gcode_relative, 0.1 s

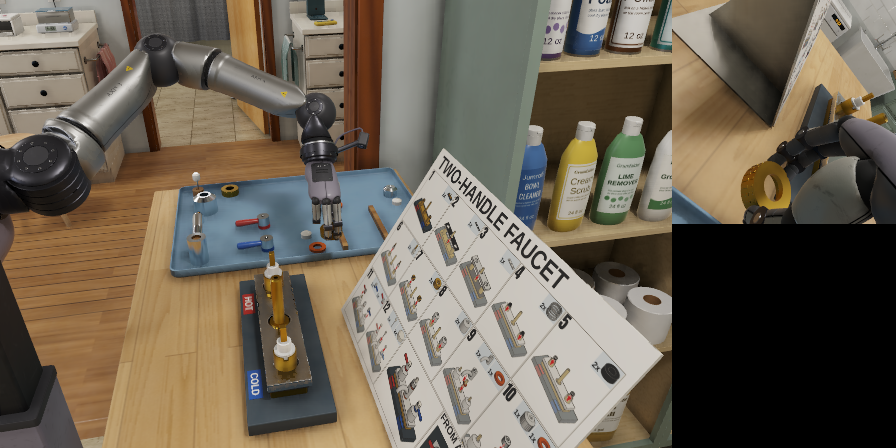R 42 -591 960, -3 0 -100, -99 10 3, 31, tips 13 16 104, 20 60 105, 5 59 105, -8 34 53. Base. Camera -753 -448 1438, 85 -16 -50, -19 -98 -1

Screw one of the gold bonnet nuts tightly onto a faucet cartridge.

G91 G1 X-16.7 Y17.4 Z11.8 A0.0 B-0.1 C-1.2 S15.5
